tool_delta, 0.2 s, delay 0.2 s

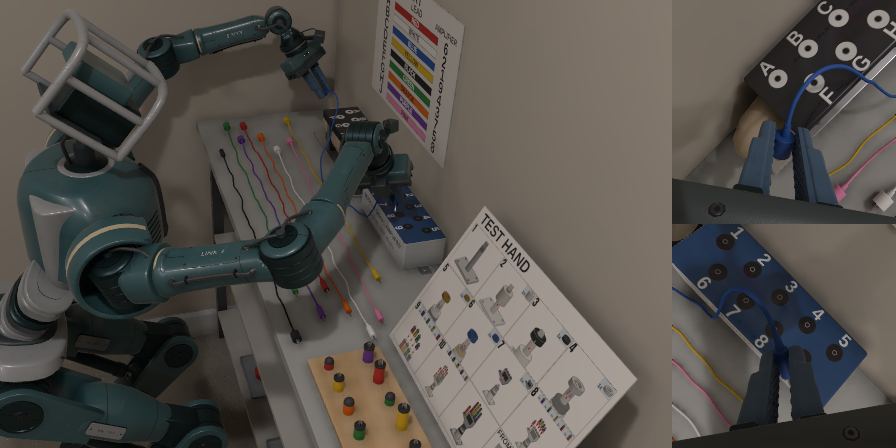R 161 814 1315, 36 84 40, 93 -28 -26, 10. L 8 799 1786, 56 83 -7, -57 32 -75, 16. Base. Camera 951, 3 56 83, 100 -5 0

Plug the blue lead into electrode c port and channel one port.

R541490508485524523490 L541505501515523477484
